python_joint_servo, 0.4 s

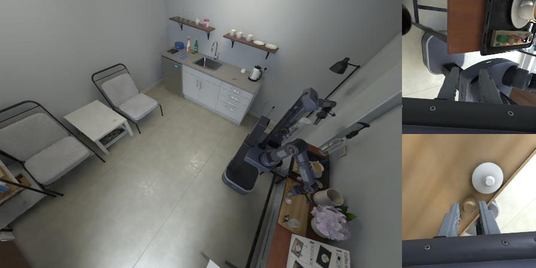R joints -41 4 -72 117 -16 52 28, 313 -391 1045, 1 0 -100, -76 -65 -1, 29. L joints 12 7 -34 78 15 106 -44, 321 417 1216, 0 -57 -82, 0 -82 57, 31. Torso joints 584. Base. Camera -259 -1094 2167, -27 55 -79, 83 54 9
right.servo_j([-0.710, 0.078, -1.251, 2.038, -0.281, 0.910, 0.481])
right.gripper.move(0.029)
left.servo_j([0.212, 0.130, -0.596, 1.366, 0.259, 1.852, -0.760])
left.gripper.move(0.031)
torso.move(0.584)
base.move(0.000, 0.000, 0.000)

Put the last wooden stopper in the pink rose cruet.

right.servo_j([-0.654, 0.133, -1.239, 2.053, -0.217, 0.859, 0.417])
